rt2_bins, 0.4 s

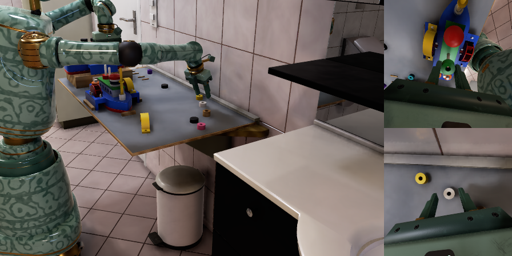R 758 -239 831, 34 15 -93, 41 -91 0, 50. L 402 -31 962, 1 1 -100, -99 -15 -1, 31. Base. Camera 100 -1590 1331, 38 83 -40, 91 -40 2

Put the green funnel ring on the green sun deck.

0 128 127 104 128 128 128 138 128 129 114 128 128 128 190 128 128 128
